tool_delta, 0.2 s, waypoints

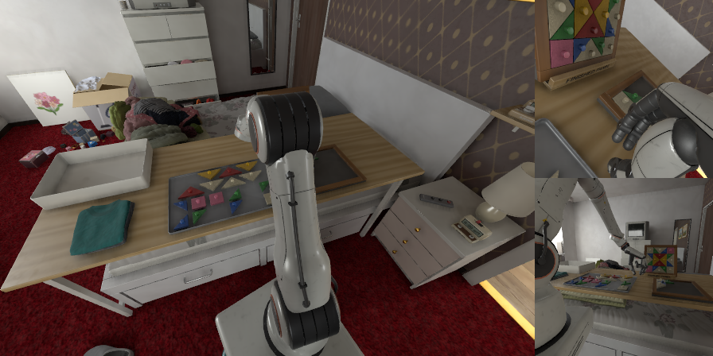R 41 641 720, 4 100 3, 82 -5 58, 22, tips 21 45 177, 34 88 178, 9 88 178, -14 57 94, -30 55 85. Base. Camera 728, 0 72 69, 100 0 0

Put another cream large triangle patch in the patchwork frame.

R526454503501500499499t500500500r500500500l500500500 B500500500
